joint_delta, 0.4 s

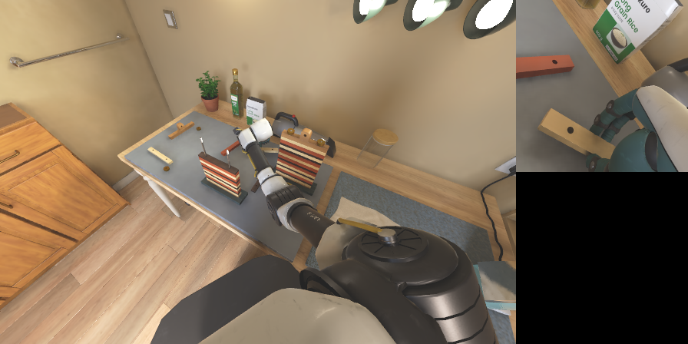R joints 41 9 60 -11 -66 31, 641 -362 61, 0 0 -100, 84 -54 0, 17, tips 15 31 124, 25 62 125, 7 63 125, -10 41 57, -21 41 52. Torso joints 340. Base. Head -29 49. Camera 81 -41 666, 55 -31 -78, -48 -88 2

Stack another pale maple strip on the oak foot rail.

R568502582434310579485t502519493i498488496m499491496r500502498l500501499 B500500500
